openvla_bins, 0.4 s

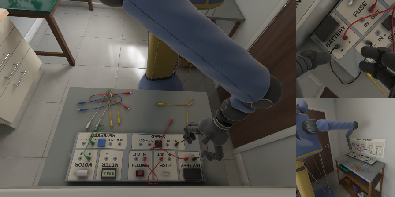R 212 209 640, -20 68 71, -64 -64 43, 51, tips 0 -37 160, 15 36 161, -15 36 162. Base. Camera 793, 8 -51 -86

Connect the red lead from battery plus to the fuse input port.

102 80 152 149 150 129 45 128 137 127 128 119 127 128 119 127 128 128 128
